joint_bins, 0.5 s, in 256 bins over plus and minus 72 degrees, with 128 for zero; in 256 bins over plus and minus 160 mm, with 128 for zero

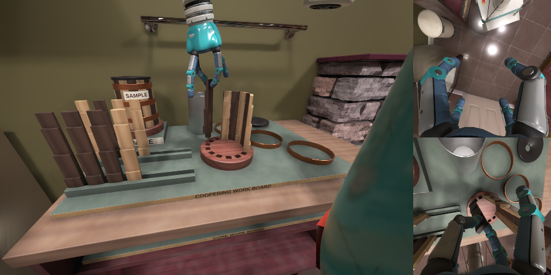R joints 83 78 -69 114 -87 102 51, 413 -366 223, 0 -26 -97, -100 -5 1, 2, tips 0 -8 122, 77 0 121, 0 7 122, -75 0 121. L joints 82 100 -58 130 -65 94 -101, 313 359 281, 1 -1 -100, -89 -46 0, 102, tips 0 58 123, 58 0 123, 0 -58 123, -58 0 123. Torso joints 450. Base. Head -46 26. Camera 140 -67 255, 62 -65 -43, -72 -69 0

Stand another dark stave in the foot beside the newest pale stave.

125 130 126 117 132 130 151 0 128 128 128 128 128 128 128 128 128 128 128 128 128 128 128 128 128 128 128 207 128 128 128 128 128 128 128 128 128 128 128 128 129 128 128 128 128 128
